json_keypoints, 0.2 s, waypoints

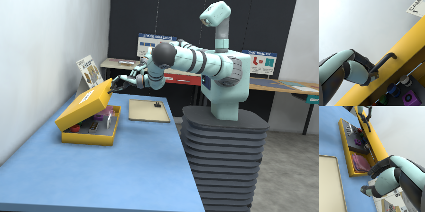R 455 -225 181, 11 9 -99, 75 65 15, 28, tips 12 19 104, 18 60 105, 4 60 105. L 554 73 193, 67 -1 -75, -75 1 -67, 0, tips 14 -38 103, 17 -45 104, 4 -42 103. Base. Camera 452 1312 488, -9 -96 -28, -99 6 11
{"right": {"points": [441.1, -235.6, 299.5, 436.6, -240.2, 177.2, 472.8, -209.0, 184.3], "thumb": [12.5, 19.0, 104.2], "index": [17.7, 59.8, 105.3], "middle": [3.6, 60.0, 105.0]}, "left": {"points": [474.4, 74.6, 282.9, 546.8, 73.4, 186.7, 561.7, 73.3, 200.0], "thumb": [13.5, -37.5, 102.6], "index": [17.4, -45.2, 103.9], "middle": [4.0, -41.9, 103.0]}, "base": [0.0, 0.0, 0.000]}

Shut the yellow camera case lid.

{"right": {"points": [440.9, -235.4, 300.3, 436.5, -240.0, 178.1, 472.9, -208.6, 185.2], "thumb": [12.6, 18.8, 104.3], "index": [17.7, 59.8, 105.2], "middle": [3.6, 60.1, 104.9]}, "left": {"points": [466.1, 74.9, 274.1, 538.6, 73.5, 178.0, 553.5, 73.4, 191.3], "thumb": [15.4, -49.2, 97.6], "index": [17.1, -37.3, 100.5], "middle": [4.1, -36.9, 100.3]}}
